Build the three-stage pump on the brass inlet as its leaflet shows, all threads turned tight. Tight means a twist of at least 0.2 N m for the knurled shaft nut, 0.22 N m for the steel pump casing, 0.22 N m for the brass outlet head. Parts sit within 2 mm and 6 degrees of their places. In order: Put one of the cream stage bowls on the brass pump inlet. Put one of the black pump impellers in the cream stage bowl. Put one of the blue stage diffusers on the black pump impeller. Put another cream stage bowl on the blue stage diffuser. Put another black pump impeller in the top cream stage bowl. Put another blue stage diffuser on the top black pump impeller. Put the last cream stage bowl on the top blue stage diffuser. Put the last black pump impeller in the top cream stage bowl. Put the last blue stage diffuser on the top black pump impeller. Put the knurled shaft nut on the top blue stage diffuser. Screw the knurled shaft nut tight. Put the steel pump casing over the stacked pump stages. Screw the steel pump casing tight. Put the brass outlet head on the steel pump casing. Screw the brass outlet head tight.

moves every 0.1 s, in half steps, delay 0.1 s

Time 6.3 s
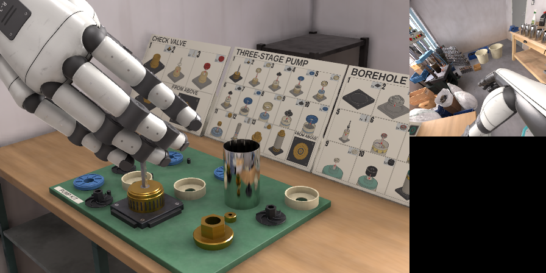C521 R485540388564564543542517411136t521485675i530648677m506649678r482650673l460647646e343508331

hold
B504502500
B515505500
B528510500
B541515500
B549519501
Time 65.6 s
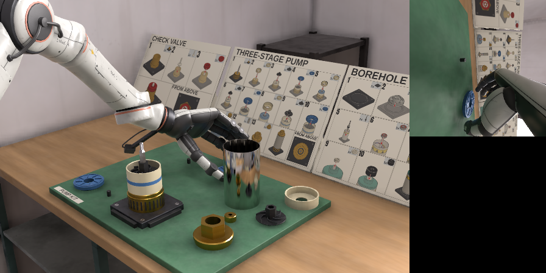C521 R509638551570567475540493592089t521511677i530621678m506621678r482623673l461625655e424529459

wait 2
R501498496
hold
Rt501500500
hold
Rt501505500i499496500m500494500r500495500l500495500
Rt501510500i499490500m500489500r500489500l500490500
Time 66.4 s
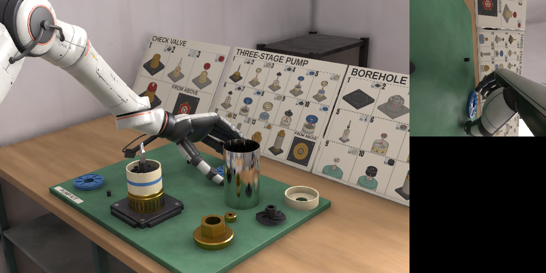C521 R509640551570567475539493592088t521511677i530621678m506621678r482622673l461625655e424530460

Rt501511500i500489500m500489500r500488500l500490499
Rt501509500i500496500m500495500r500495500l500498499
Rt500499500m500500499r500495500l500496500
Rt501507499i500495499m500499499r500496500l500495500
Rt502515498i500490498m500496499
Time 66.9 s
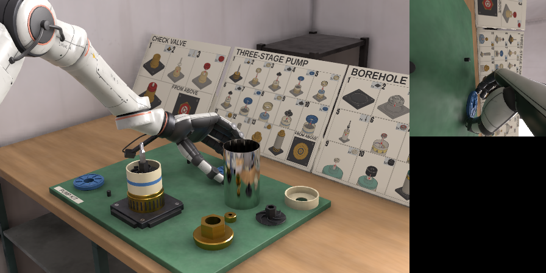C521 R509640551570567475539493592071t521519677i530613678m506610677r482608673l461611655e424531460

Rt502522497i500487498m500495499
hold
Rt502522497i499483498m500495500r500496500l500497500
Rt502520497i499482498
Rt502518498i499484499l500497500
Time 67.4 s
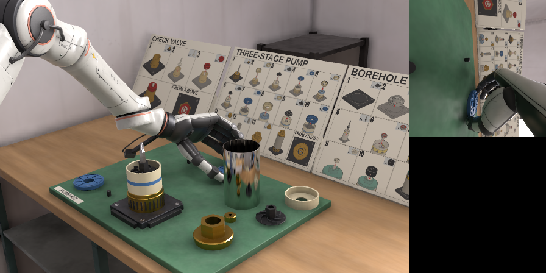C521 R509640551570567475539493592064t520523676i530614678m506604677r482605673l461608655e424530460

Rt503515498i499486499m500501500
Rt503511499i499487499
R501490498t502508499i499489499m500502500
R501474498t501506499m500502500
R499444497i500490499
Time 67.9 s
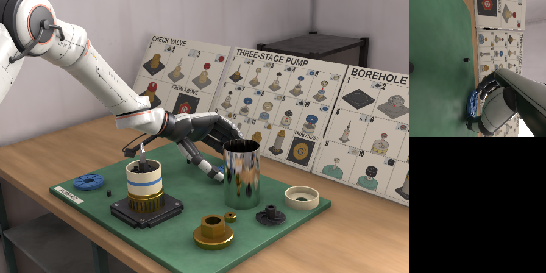C521 R509638551570567476539493592066t521521676i530613678m506604677r482603673l461606655e424529459

R496414494i500490499
R480400480t501512499i500490499
R452402456t501515499i499489499m500499500
R431420438i499488499
R420432427
